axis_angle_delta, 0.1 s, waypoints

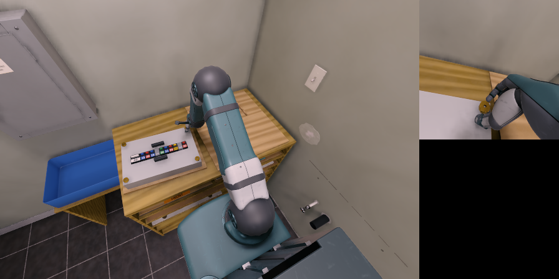R 659 -4 96, 15 29 -94, 89 -45 0, 22, tips 17 20 125, 15 71 125, 6 44 74. Base. Head -24 54. Camera 6 143 870, 54 -24 -81, -41 -91 0

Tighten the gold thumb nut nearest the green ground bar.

position: 0.2 0.4 0.0; rotation: -0.59 0.16 0.79 25.5; gripper: 2.0; thumb: -0.3 0.3 0.0; index: 0.0 0.0 -0.1; middle: 0.0 0.0 0.0
base: 0.0 0.0 0.0
head: 0.1 0.0
